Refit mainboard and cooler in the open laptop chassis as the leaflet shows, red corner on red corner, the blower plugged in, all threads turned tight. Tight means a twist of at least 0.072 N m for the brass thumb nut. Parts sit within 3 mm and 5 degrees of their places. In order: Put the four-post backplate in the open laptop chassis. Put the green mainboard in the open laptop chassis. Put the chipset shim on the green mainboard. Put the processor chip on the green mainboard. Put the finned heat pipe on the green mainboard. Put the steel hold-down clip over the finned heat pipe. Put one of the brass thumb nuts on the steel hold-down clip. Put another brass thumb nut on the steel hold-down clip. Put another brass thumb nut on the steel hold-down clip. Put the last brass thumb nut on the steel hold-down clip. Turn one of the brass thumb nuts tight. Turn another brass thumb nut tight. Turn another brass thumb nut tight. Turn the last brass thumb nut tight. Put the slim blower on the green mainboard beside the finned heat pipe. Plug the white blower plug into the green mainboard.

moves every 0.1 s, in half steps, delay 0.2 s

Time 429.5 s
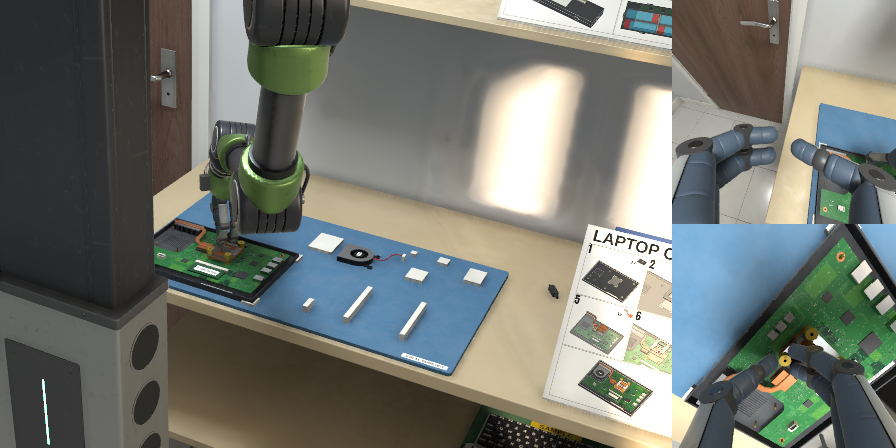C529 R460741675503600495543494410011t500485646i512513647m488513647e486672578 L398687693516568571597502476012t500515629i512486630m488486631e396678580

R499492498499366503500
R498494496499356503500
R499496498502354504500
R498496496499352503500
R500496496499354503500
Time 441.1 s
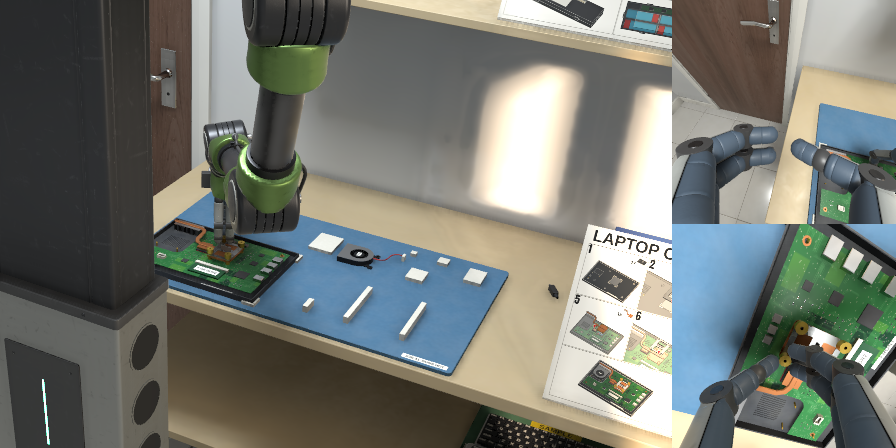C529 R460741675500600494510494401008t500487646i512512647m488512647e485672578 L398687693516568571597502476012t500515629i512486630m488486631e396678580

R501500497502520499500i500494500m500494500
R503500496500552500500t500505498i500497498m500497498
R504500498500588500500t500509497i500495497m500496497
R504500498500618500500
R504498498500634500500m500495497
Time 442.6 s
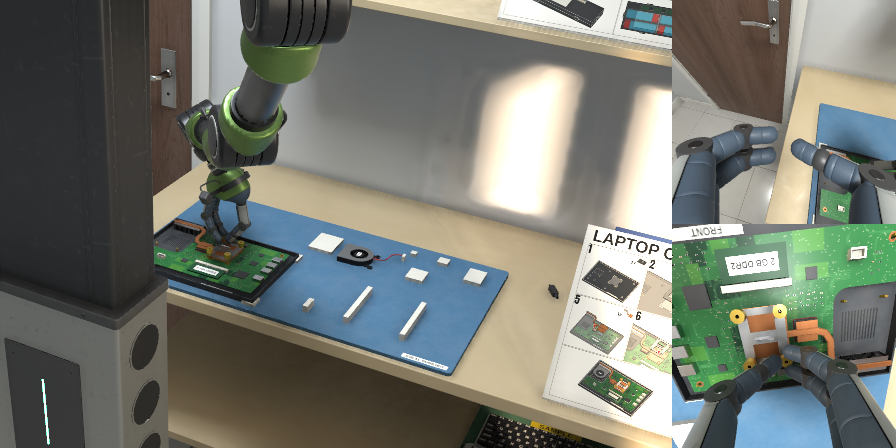C529 R461742674495600503415494552001t500489646i512507646m488508647e474656603 L397687693516568571597502476012t500515629i512486630m488486631e396678580

R497496495498646501500
R495496496499646503500
R496496497499646503500
R496498497499646503500
R497498499500646504500
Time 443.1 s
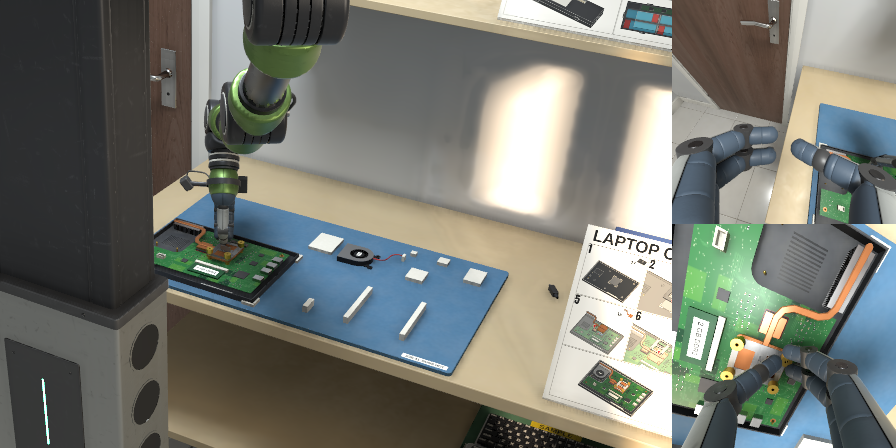C529 R460742674501600506504494600001t500489646i512507646m488508647e478650611 L397687693516568571597502476012t500515629i512486630m488486631e396678580

R496498500502646504500
R496498502502646504500
R496498502502646504500
R499498503502646504500
R501496502502646504500
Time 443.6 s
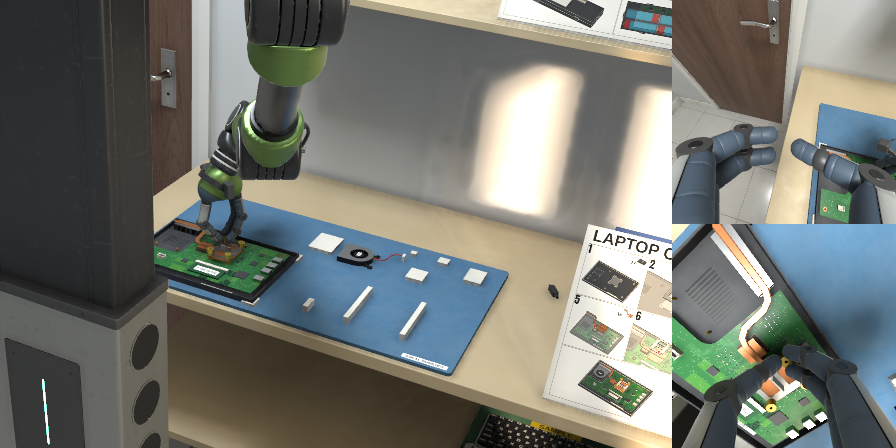C529 R460742674506600502588493546001t500489646i512507646m488508647e485660601 L398687693516568571597502476012t500515629i512486630m488486631e396678580

R501496502501644502500
R501498502503644501500t500508497i500498500
R503498501503640501500
R502498499503636501500t500507497i500499500m500495498
R502498499504606503500t500506498
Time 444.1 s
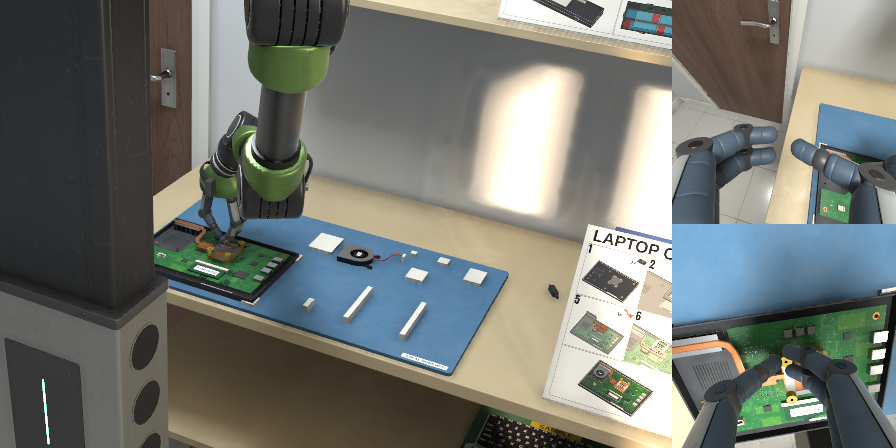C529 R460742675505600496584493446001t500489646i512507646m488508647e487669585 L397687693516568571597502476012t500515629i512486630m488486631e396678580

R500498500503564501500i500498499m500496498
Rt500505498
hold
hold
hold
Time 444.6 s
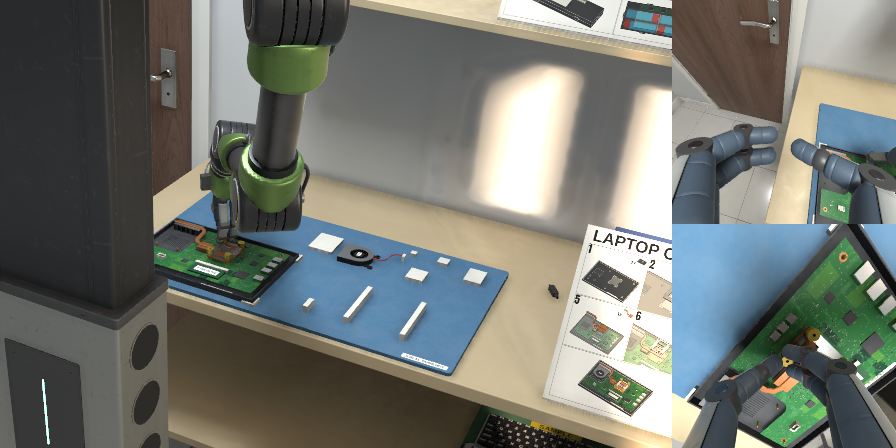C529 R460742675502600495540495409001t500490645i512507646m488509647e486672579 L398687693516568571597502476012t500515629i512486630m488486631e396678580

Rm500496498
Rt500501499i500501499m500499499
Rt500496500i500506500m500504500
Rt500493500i500509500m500507500
Rt500493500i500509501m500507500
R501498497i500507501m500506500
Rt500498500i500503500m500502500
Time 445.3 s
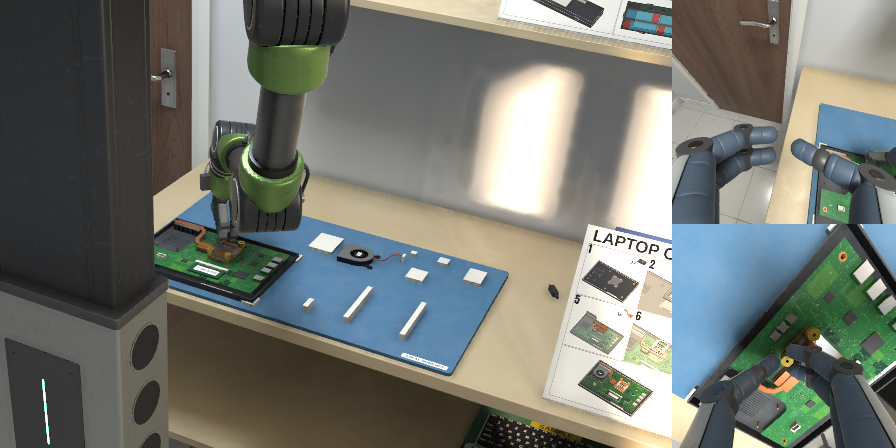C529 R460742675502600495540495409010t500485645i512513646m488513647e486672579 L398687693516568571597502476012t500515629i512486630m488486631e396678580

Ri500501500
R501498497500492500500i500499500
R500494496500456500500
R502490495497414499500
R501488497496380497500
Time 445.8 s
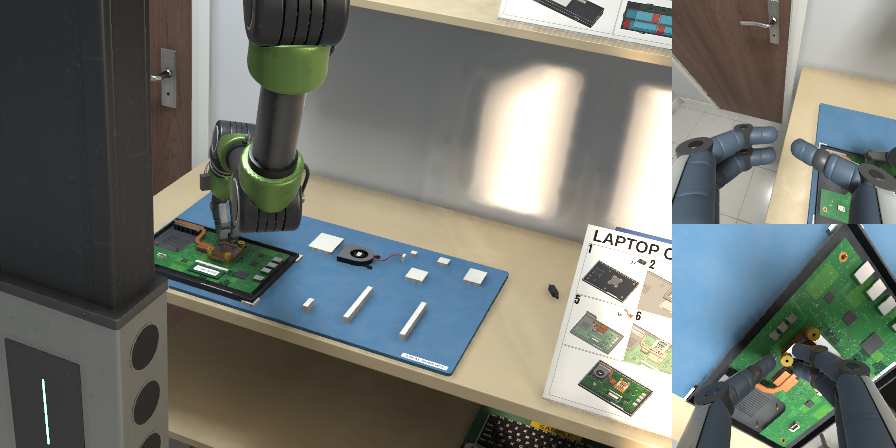C529 R460742675502600495543494410017t500482645i512517647m488517647e486672579 L398687693516568571597502476012t500515629i512486630m488486631e396678580

R500488500495364494500
R496492502497356490500
R495496503498356488500
R495502503499390489500
R496508500499436494500
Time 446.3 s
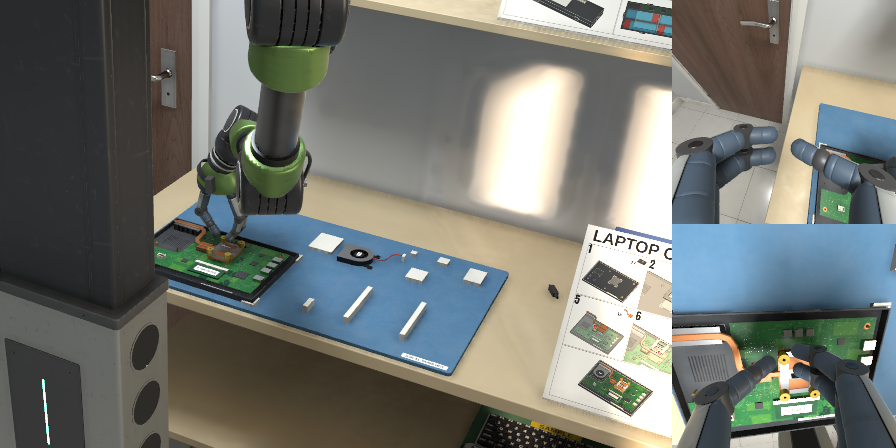C529 R460740675512599498596488476017t500482645i512516647m488516647e486669587 L398687693516568571597502476012t500515629i512486630m488486631e396678580

R499510498
R503510496
hold
R502504499
hold
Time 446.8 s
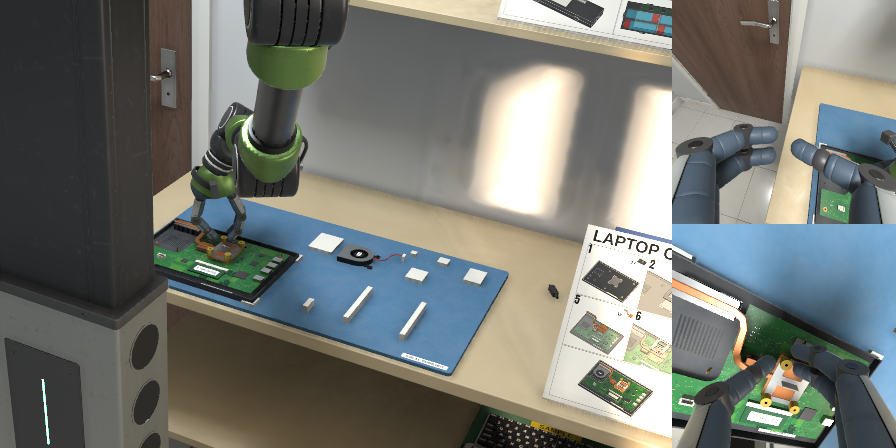C529 R460742675515599502598484514017t500482645i512516647m488516647e484665594 L397687693516568571597502476012t500515629i512486630m488486631e396678580

hold
hold
hold
R502498495t500505500i500495500m500495500
hold
Ri500495500m500495500
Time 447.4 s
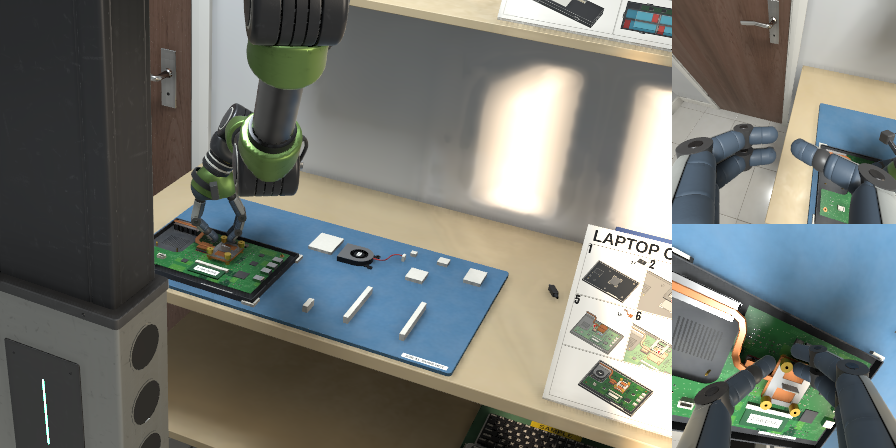C529 R460742676515599502598484514017t500482645i512516647m488516647e484664594 L397687693516568571597502476012t500515629i512486630m488486631e396678580

Rt500505500i500495500m500500499
Rt500505500i500495500
Rt500499500i500495500m500501500
Rt500499500i500495500
Rt500511495i500492496m500491497
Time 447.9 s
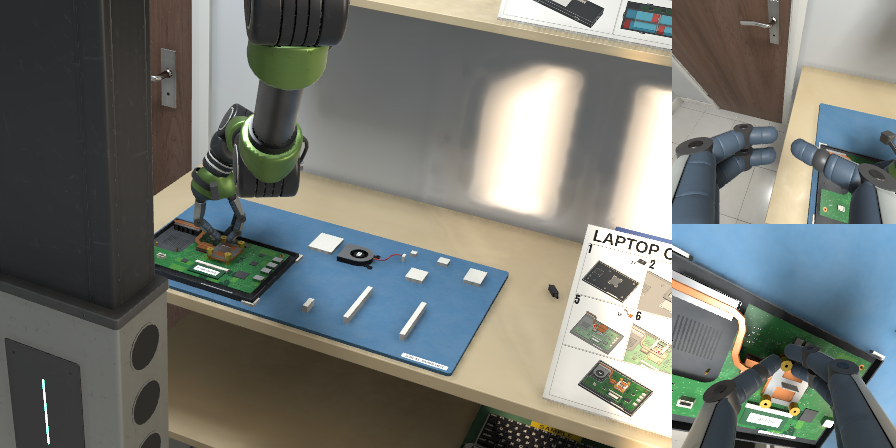C529 R460742675515599502598485514006t500489646i512509647m488515646e484665594 L398687693516568571597502476012t500515629i512486630m488486631e396678580

Rt500523488i500485491m500482492
Rt500526485i500483490m500479490
Rt500525485m500479490
R504496498500500500500t500526485i500487493m500477489
R504496500t500524485i500488493
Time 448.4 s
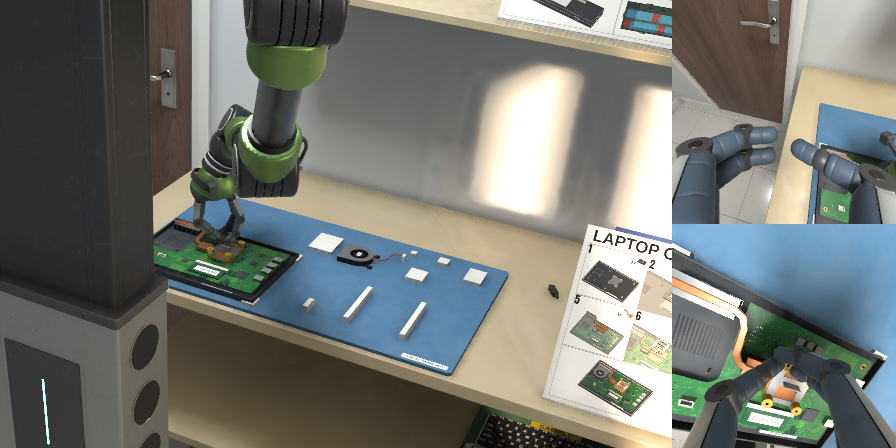C529 R459743675515599502598485514000t500493643i512498642m488512646e484665594 L397687693516568571597502476012t500515629i512486630m488486631e396678580

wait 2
R505496502500516500500m500478489
R505496502500532500500
R507496501500544500500
R508496503502548499500
R508496503502548499500
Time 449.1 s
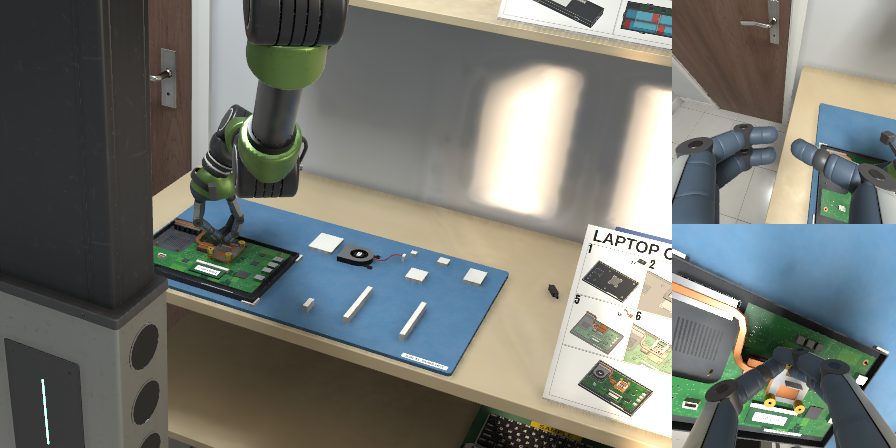C529 R459743675515599500599485507000t500493643i512498642m488511646e484665593 L397687693516568571597502476012t500515629i512486630m488486631e396678580

R508496503502546499500t500523486
R507496501502534499500
Rm500477488
hold
hold
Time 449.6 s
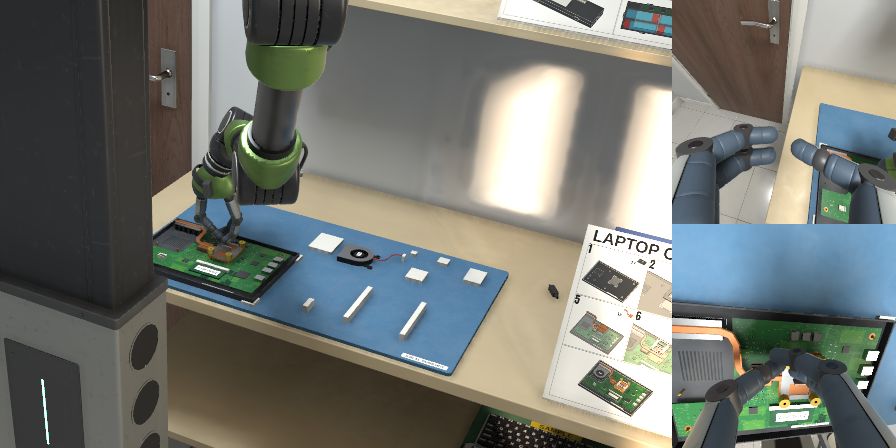C529 R459743675515599496596485475000t500494643i512494640m488511646e485666591 L397687693516568571597502476012t500515629i512486630m488486631e396678580

hold
R508496498500500500500t500512494i500496498m500488495
R509496500t500499500i500499500m500499500
R509496500500504500500t500499500i500502500m500501500
R507498501500508500500t500498500i500503500m500503500
R504498500t500498499i500505500m500504499
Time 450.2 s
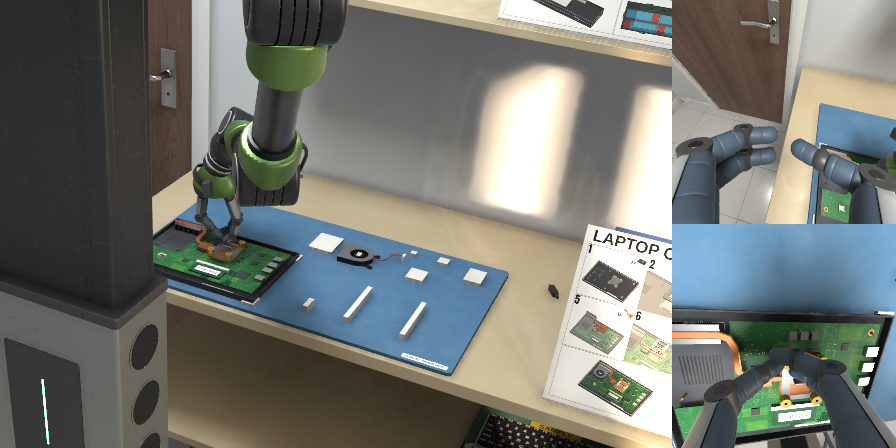C529 R460742675515599495595484473000t500491644i512493640m488512646e485667590 L397687693516568571597502476012t500515629i512486630m488486631e396678580

R504496498t500496500i500514503m500506500
R504494498t500494501i500518505m500507500
R503492496500498500500t500495502i500518506m500503501
R501494497500484500500t500496501i500512504m500499500
R498494496500468500500t500497501i500507503m500498501
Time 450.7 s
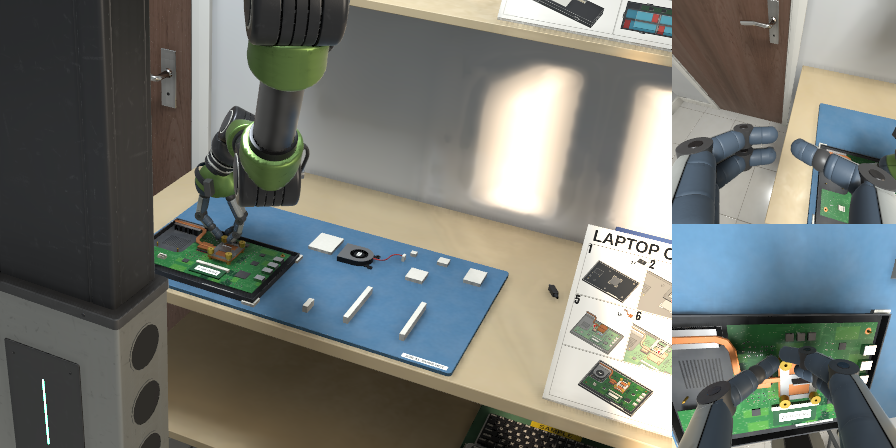C529 R461742676515599495594484470010t500485644i512507643m488519646e485667590 L398687693516568571597502476012t500515629i512486630m488486631e396678580

R496496497500458500500
R498498496500458500500i500502501
R498502496500460500500i500502500
R498504496500462500500
R499504498501474502500i500501500
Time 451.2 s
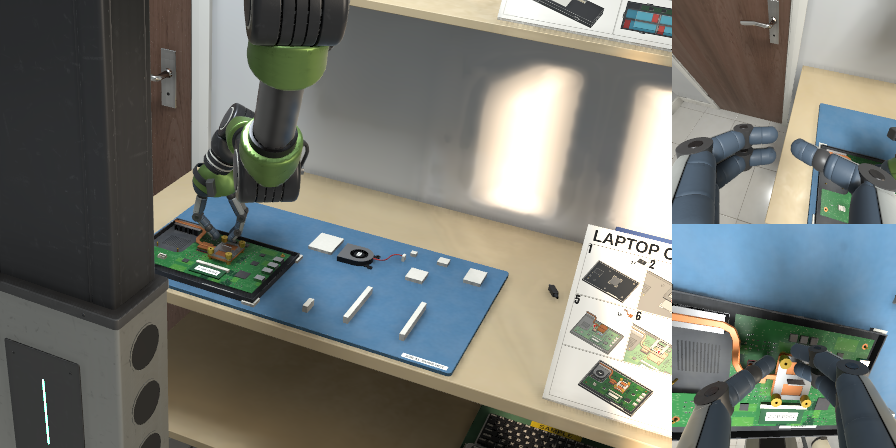C529 R460741676516599498598484492018t500482645i512516646m488518647e485666592 L398687693516568571597502476012t500515629i512486630m488486631e396678580

R501502497500486500500
hold
hold
hold
R501500497501500502500t500505500i500496500m500494500
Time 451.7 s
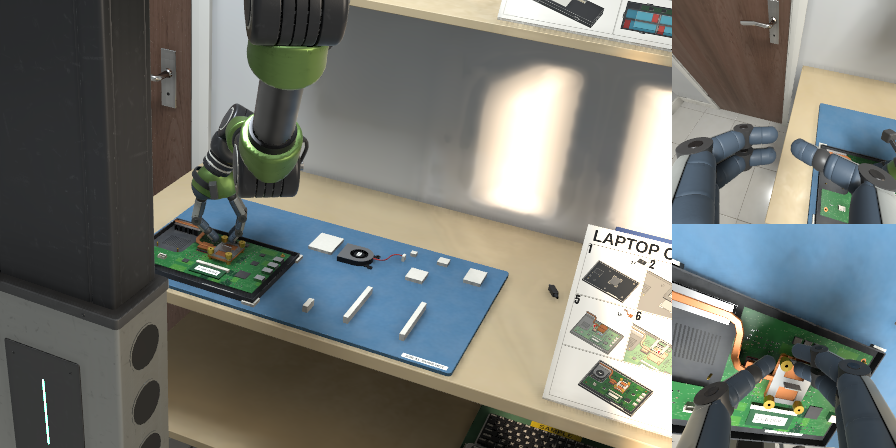C529 R460742676516599501598484507018t500482645i512517646m488518647e485665594 L398687693516568571597502476012t500515629i512486630m488486631e396678580

R502500499
Rt500505500i500495500m500494500
Rt500505500i500495500m500499499
Rt500505500i500495500
Rt500502500i500495500
Rt500499500i500495500
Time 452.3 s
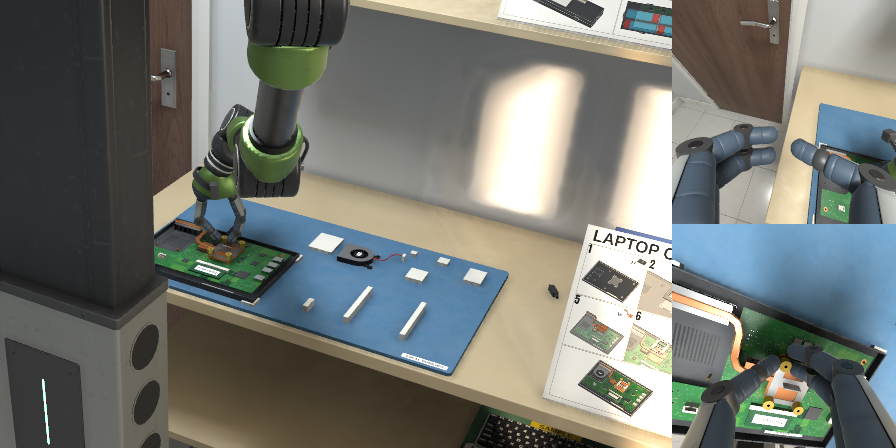C529 R460742676515599501599485507007t500488646i512512647m488513647e485665594 L398687693516568571597502476012t500515629i512486630m488486631e396678580

Ri500495500
Rt500506498i500497499m500496499
Rt500518491i500489494m500487495
Rt500528484i500482489m500479490
Rt500528482i500482489m500476488
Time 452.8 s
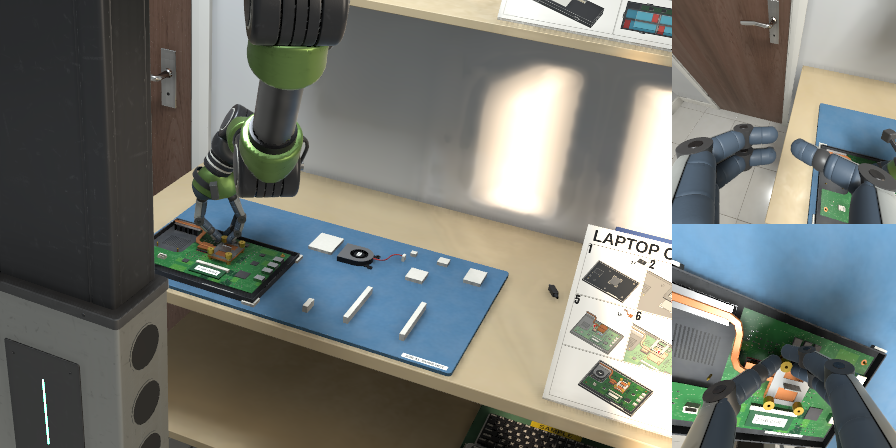C529 R460743676515599501599485507003t500489645i512505646m488513646e485665594 L398687693516568571597502476012t500515629i512486630m488486631e396678580

Rt500526484i500487492
L503498496
R505496497
hold
Rt500524485m500475487
hold
R505498497500508500500
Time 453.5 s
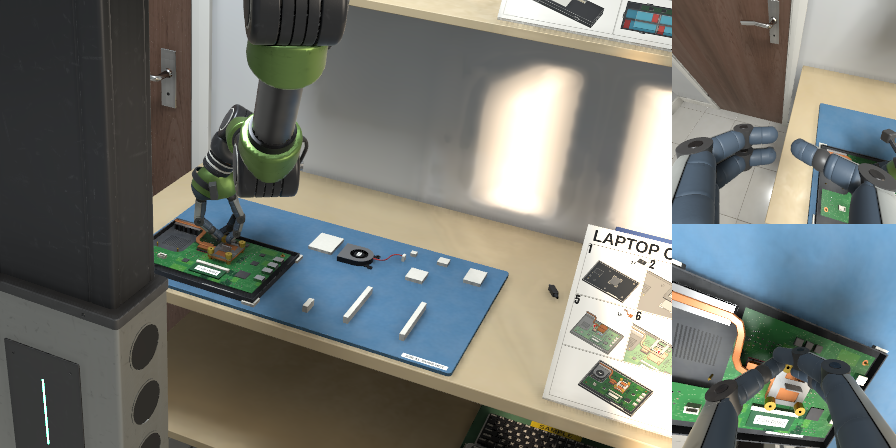C529 R460743676515599501599485507000t500493643i512498641m488513646e485665594 L397687693516568571597502476012t500515629i512486630m488486631e396678580

R506498499500522500500
R506498499500536500500
R506498499500544500500
R506498499502540499500
R505498497502526499500
hold
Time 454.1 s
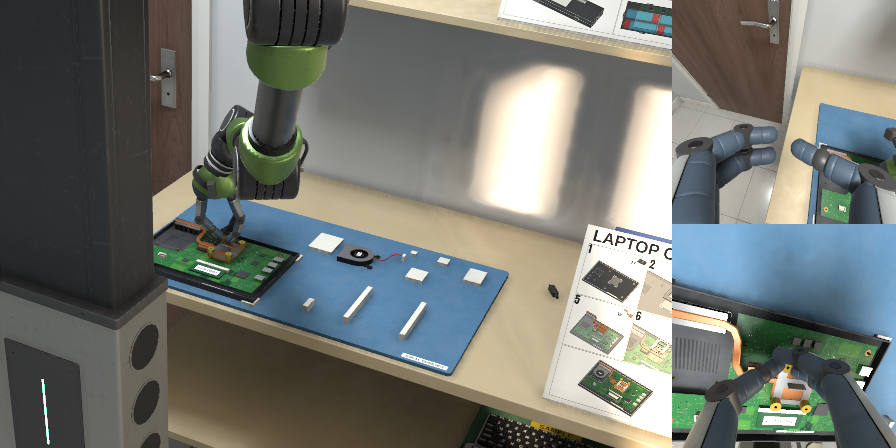C529 R460743676515599498598485491000t500493643i512497641m488513646e485665593 L397687693516568571597502476012t500515629i512486630m488486631e396678580

hold
hold
R505498497500516500500
R507498496500530500500
R507498496500542500500
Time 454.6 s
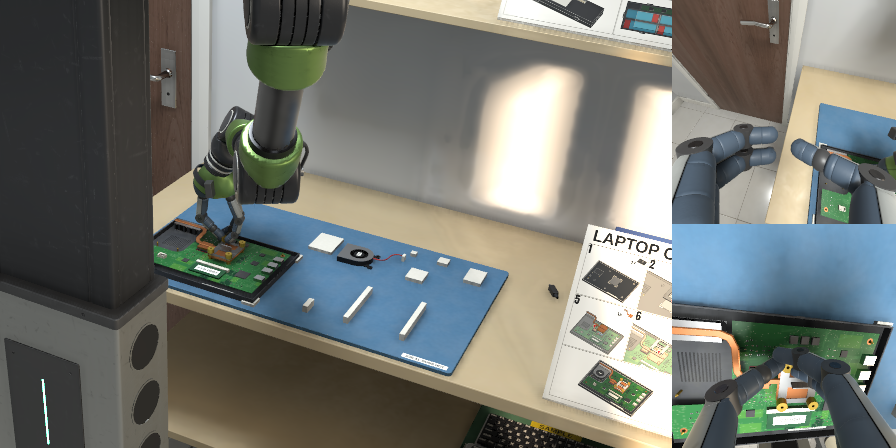C529 R460743676515599497597485480000t500493643i512497641m488513646e485666591 L398687693516568571597502476012t500515629i512486630m488486631e396678580

R507498496500544500500
R507498496500534500500
hold
hold
Rt500524486m500474486
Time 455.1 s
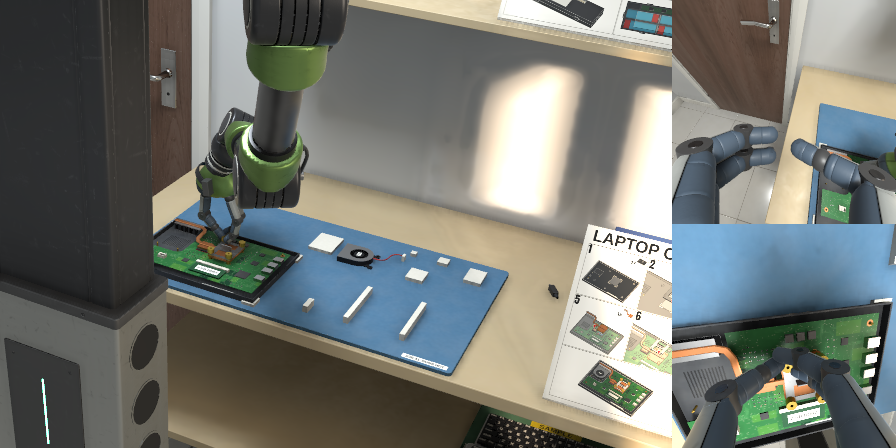C529 R461742676514599493589485457000t500493643i512497641m488513646e485667589 L397687693516568571597502476012t500515629i512486630m488486631e396678580

hold
hold
R505498497500516500500
R505498497500530500500
R505498497500542500500
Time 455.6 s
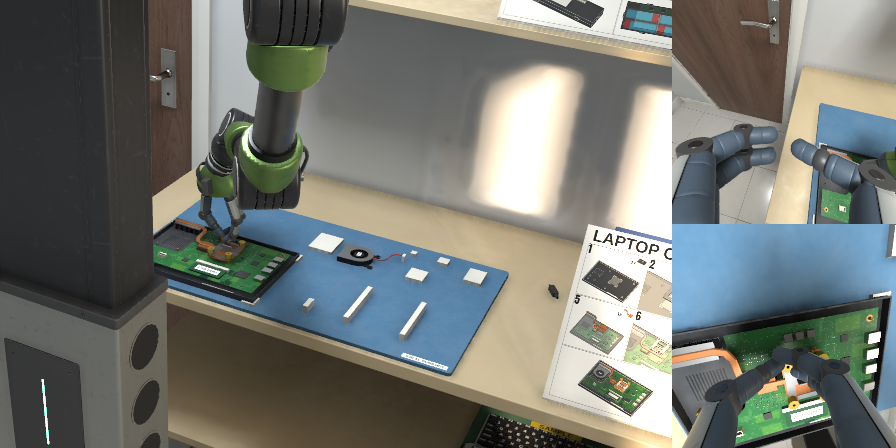C529 R461742676513599493588485455000t500493644i512497641m488513646e485667589 L397687693516568571597502476012t500515629i512486630m488486631e396678580

R505498497500544500500
R505498497500532500500
R505498497502518499500
hold
hold
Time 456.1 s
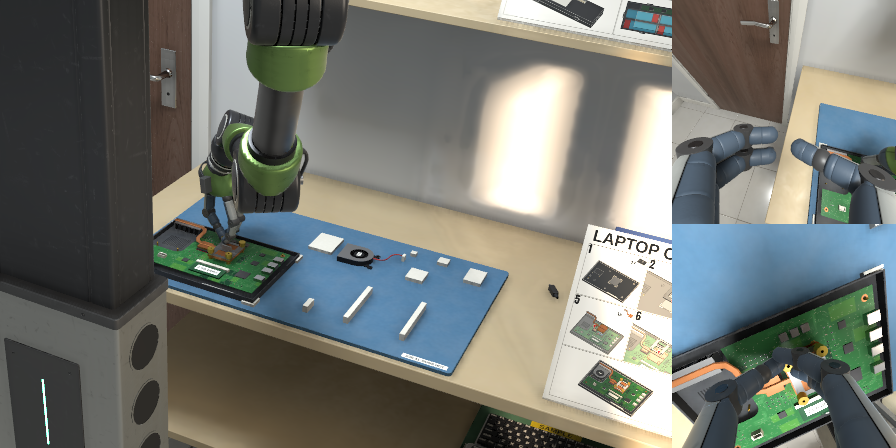C529 R461742676511599489574485435000t500493643i512497641m488512646e485668587 L397687693516568571597502476012t500515629i512486630m488486631e396678580

hold
R501498497500500500500
hold
hold
R504498498
R501498497
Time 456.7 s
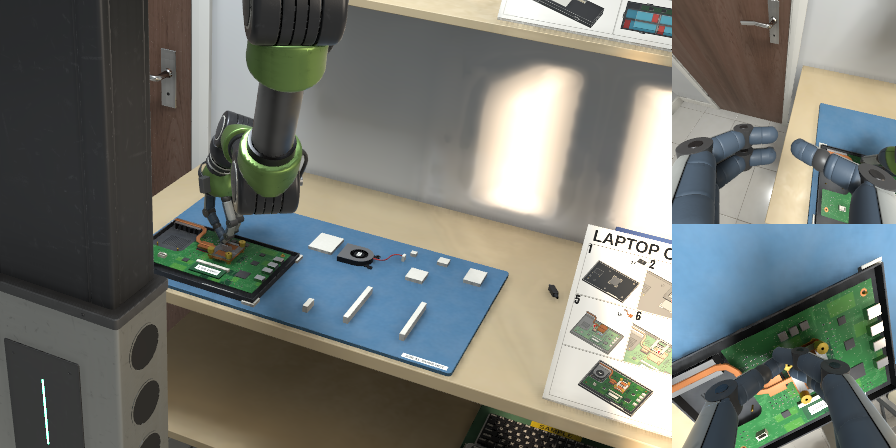C529 R460743676511599490572485432000t500493643i512497641m488511645e485668587 L398687693516568571597502476012t500515629i512486630m488486631e396678580

hold
hold
Rt500522487i500490494
R501498497t500521487i500491494
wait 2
Rt500519487i500494495
Rt500519488
R505498497t500509495i500498498m500486494
R508496498t500498500i500502501m500499500
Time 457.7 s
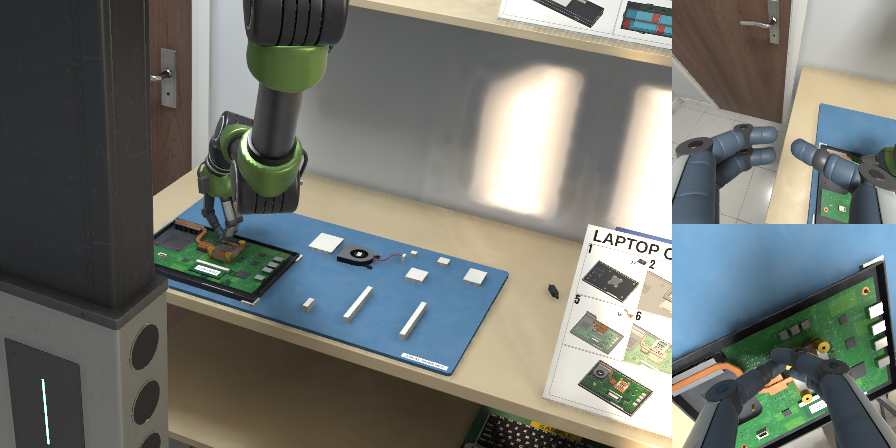C529 R460743676511599489572485433000t500494642i512496640m488511645e485668587 L397687693516568571597502476012t500515629i512486630m488486631e396678580

R511496499500502500500t500495500i500504501m500502500
R509496500500504500500t500495500i500506501m500503500
R506496499500506500500t500495500i500508501m500504500
R504494500t500494501i500513503m500505500
Rt500494502i500514505m500506501
R501494497t500495502i500513505m500504501
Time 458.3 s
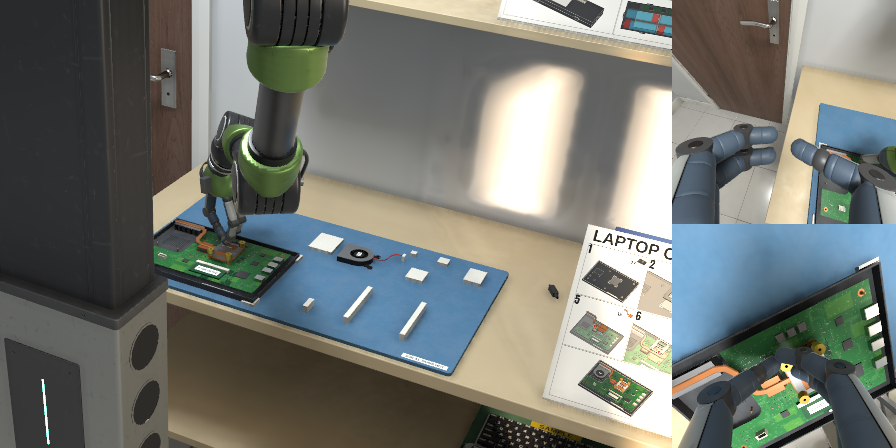C529 R461742676511599489571485431003t500487643i512501640m488514646e485668587 L398687693516568571597502476012t500515629i512486630m488486631e396678580

R498494496500486500500m500500501
R498494496500456500500i500505502
R496494497500430500500
R496496497500416500500
R494500497500414500500
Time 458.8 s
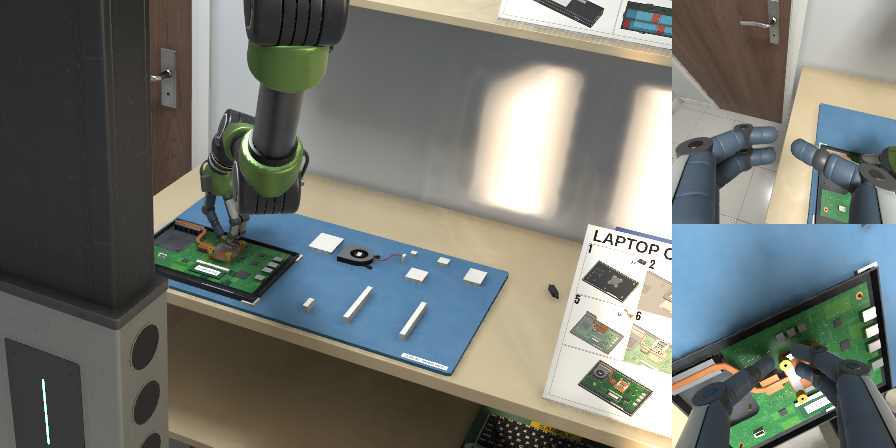C529 R461742676512599490576484436019t500481645i512516646m488518647e485668587 L398687693516568571597502476012t500515629i512486630m488486631e396678580

R495504496501414502500
R496504497501426502500t500501501
R498504496501454502500
R499500498500478500500
R501500497500494500500
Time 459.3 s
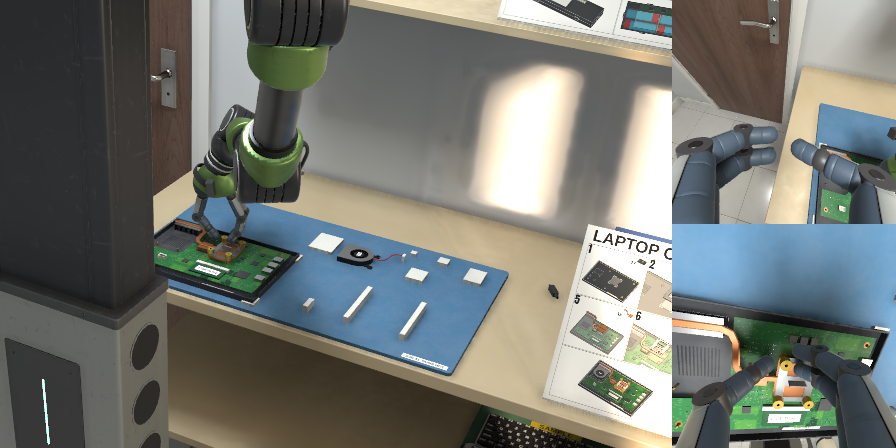C529 R460742676516599499598484491019t500481645i512517646m488517647e485666592 L398687693516568571597502476012t500515629i512486630m488486631e396678580

hold
hold
hold
Rt500506500i500496500m500495500
R501498497500502500500
Rt500506500i500495500m500495500
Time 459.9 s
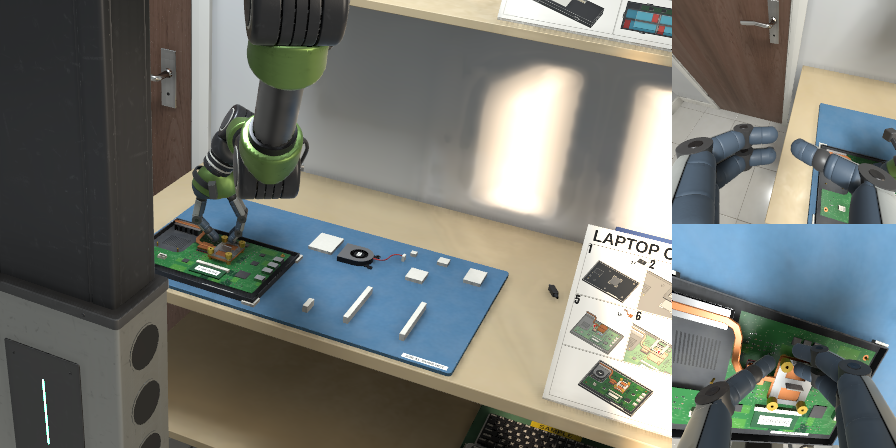C529 R460742676515599500599485500018t500482646i512517646m488517647e485665593 L398687693516568571597502476012t500515629i512486630m488486631e396678580

Rt500506500i500495500m500499500
Rt500506499i500495500
Rt500501499i500495500
Ri500495500
Ri500495500m500499499
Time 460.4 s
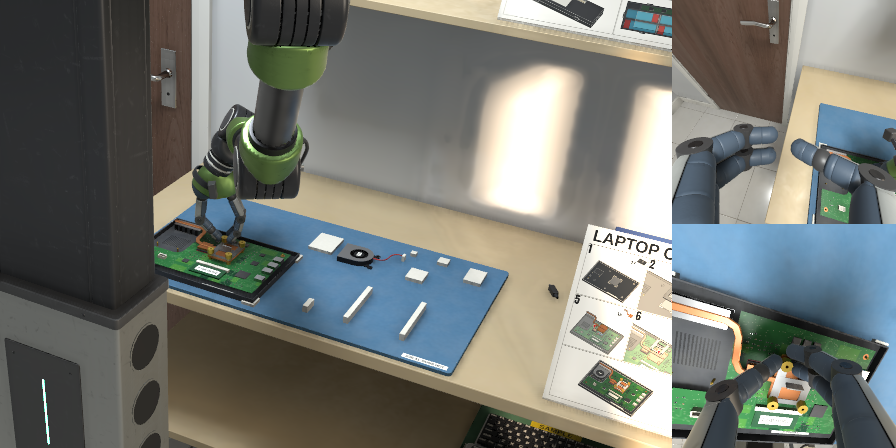C529 R460742676515599500599485499006t500490646i512511647m488515647e485665593 L398687693516568571597502476012t500515629i512486630m488486631e396678580

Rt500502500i500500499m500497499
Rt500513494i500493496m500489496
Rt500524487i500485492m500481492
Rt500530481i500480489m500475488
Rt500527483
Ri500488493m500474487
